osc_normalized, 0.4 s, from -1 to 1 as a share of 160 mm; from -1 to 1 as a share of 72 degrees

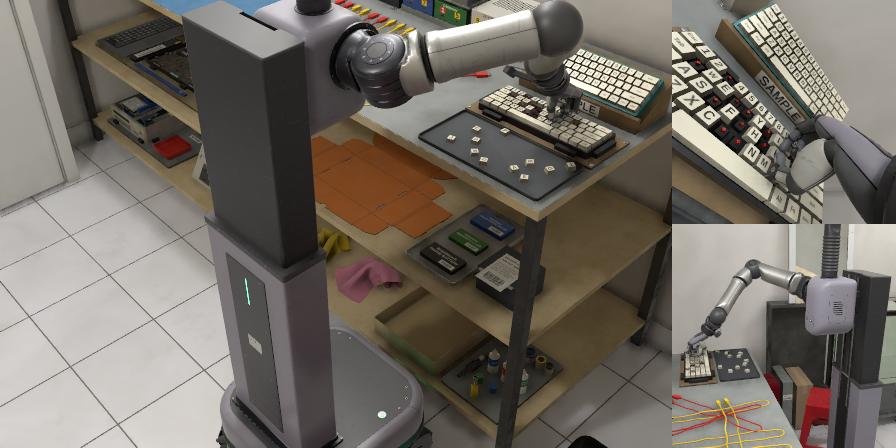R 557 -199 33, 0 0 -100, 100 -9 0, 0, tips 14 31 90, 16 48 92, 5 36 62, -8 34 56. Base. Camera -784 -1043 976, 50 60 -62, 75 -66 -4

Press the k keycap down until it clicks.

[-0.004, 0.002, -0.085, 0.000, 0.000, 0.000, 1.00, 0.000, 0.000, 0.000, 0.000, 0.000, 0.000, 0.000, 0.000, 0.000, 0.000, 0.000, 0.000, 0.000, 0.000, 0.000]
